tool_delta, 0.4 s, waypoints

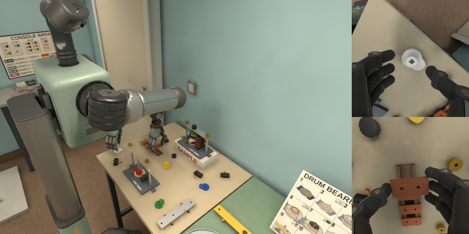R -113 872 1065, -2 100 -2, -73 -3 -68, 54, tips 0 -37 145, 23 31 146, 0 34 147, -23 30 146. L -376 880 1088, -1 100 -5, 29 5 96, 48, tips 0 33 145, 23 -32 147, 0 -32 147, -23 -32 147. Base. Camera 939, 0 53 85, 100 0 0

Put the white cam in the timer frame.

R541562421499500503486t500504500i500498500m500495499r500500500 L500500500500500500499t500500500i500500500m500500500r500501500 B500500500
